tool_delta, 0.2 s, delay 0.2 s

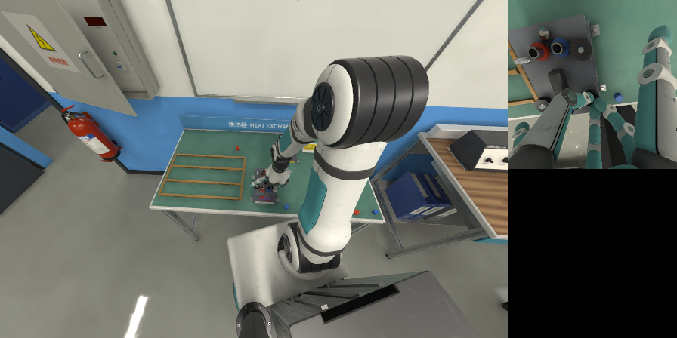R 105 719 413, 0 100 1, 39 1 -92, 5, tips 0 -10 146, 108 -35 133, 8 6 145, -2 11 145, -113 -36 129. Base. Camera 828, 0 82 58, 100 0 0

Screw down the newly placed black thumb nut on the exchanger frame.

R498500491500500501529t500483503i504498496m503510501r481507503l500500500 B500500500
